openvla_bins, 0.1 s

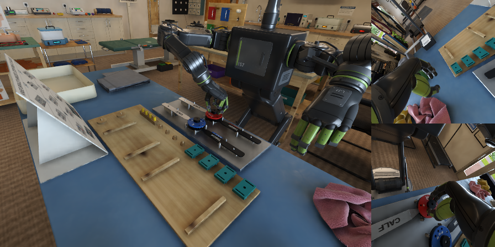R 122 -57 786, -5 83 56, 99 11 -7, 19, tips 15 29 124, 24 63 125, 6 64 125, -10 43 56, -22 41 51. L 268 47 422, -4 84 54, 75 -33 57, 25, tips 15 -27 124, 24 -67 125, 6 -67 125, -10 -40 66, -21 -39 60. Base. Camera 440, 4 -84 -55

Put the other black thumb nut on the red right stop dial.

127 128 128 127 156 147 14 128 122 130 129 130 129 128 130 129 128 128 128 128 128 128 128 128 128 128 128 128 66 128 128 128 128 128 128 128 128 128 128 128 128 128 128 128 128 128 128
